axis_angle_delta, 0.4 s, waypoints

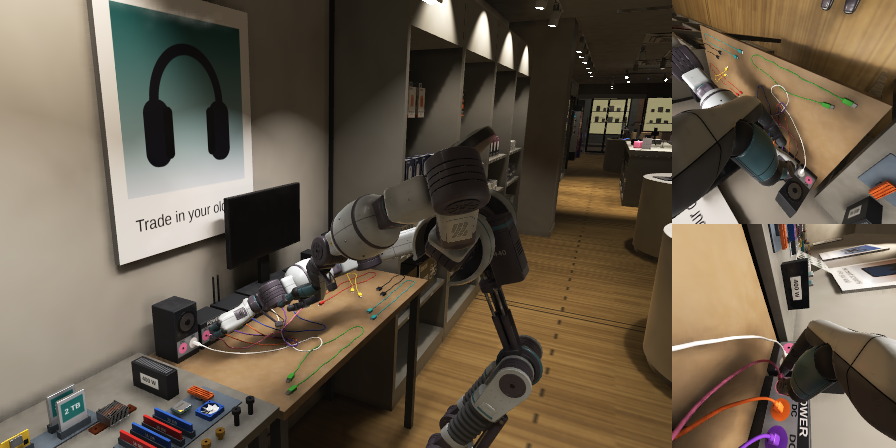R 798 451 60, 76 3 -65, 6 99 12, 0, tips 18 44 153, 25 71 155, 9 56 78. L 457 484 265, 75 37 -56, -1 84 54, 17, tips 21 -32 153, 23 -84 155, 9 -55 93. Base. Camera -321 1540 835, 49 -84 -24, -86 -50 1

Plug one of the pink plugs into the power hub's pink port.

right position: 0.3 0.0 0.0; thumb: 0.2 0.9 -0.3; index: 0.1 -0.9 -0.3; middle: 0.0 -0.1 0.0
left position: 0.0 0.0 0.0; gripper: 1.7; thumb: 0.0 0.0 0.0; index: 0.0 0.0 0.0; middle: 0.0 0.0 0.0
base: 0.0 0.0 0.0
